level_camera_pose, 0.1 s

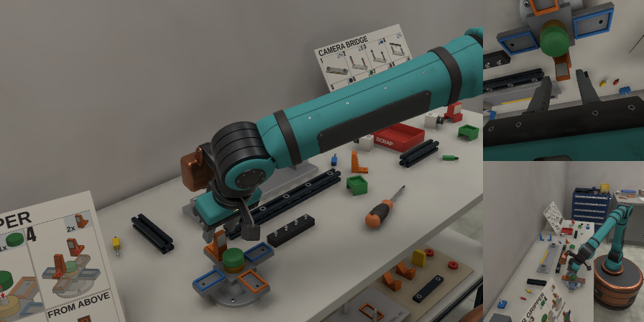R -88 505 678, -28 89 37, -80 0 -60, 41. Camera 620, -4 47 88, 100 9 0
R478626419472589537420500440041

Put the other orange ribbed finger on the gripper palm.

R483616422471589537422500438048
